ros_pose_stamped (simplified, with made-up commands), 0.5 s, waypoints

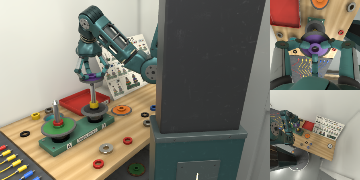R 221 309 216, 0 0 -100, -92 -38 0, 34, tips 0 -24 135, 22 13 136, -22 13 136. Base. Camera -628 198 541, 91 -6 -41, -7 -100 -1
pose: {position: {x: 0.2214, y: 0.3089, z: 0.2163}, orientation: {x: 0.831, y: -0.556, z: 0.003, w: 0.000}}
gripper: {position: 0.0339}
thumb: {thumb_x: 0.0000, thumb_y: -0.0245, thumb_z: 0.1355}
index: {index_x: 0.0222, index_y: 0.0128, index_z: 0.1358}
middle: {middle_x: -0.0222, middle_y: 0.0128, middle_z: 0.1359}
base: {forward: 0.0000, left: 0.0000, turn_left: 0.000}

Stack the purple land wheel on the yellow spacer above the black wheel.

pose: {position: {x: 0.2217, y: 0.3098, z: 0.1670}, orientation: {x: 0.831, y: -0.556, z: 0.001, w: -0.001}}
gripper: {position: 0.0192}
thumb: {thumb_x: 0.0000, thumb_y: -0.0146, thumb_z: 0.1295}
index: {index_x: 0.0052, index_y: 0.0048, index_z: 0.1248}
middle: {middle_x: -0.0042, middle_y: 0.0058, middle_z: 0.1249}
base: {forward: 0.0002, left: 0.0000, turn_left: 0.000}
